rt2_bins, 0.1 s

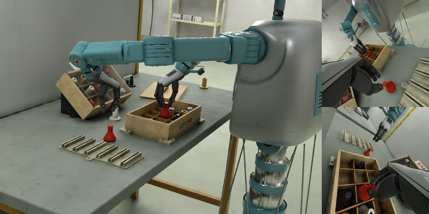R 401 176 103, -1 1 -100, 57 82 0, 11, tips 15 34 125, 24 60 126, 7 60 125. L 439 470 132, 0 0 -100, 17 99 0, 15, tips 15 -31 125, 23 -62 125, 7 -62 125. Base. Camera -604 1565 628, 57 -76 -30, -78 -61 8

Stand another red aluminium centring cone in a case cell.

0 128 128 121 128 128 128 255 128 128 128 128 128 128 128 128 128 128 128 128 128 128 128 213 128 128 128 128 128 128 128 128 128 128 128 128
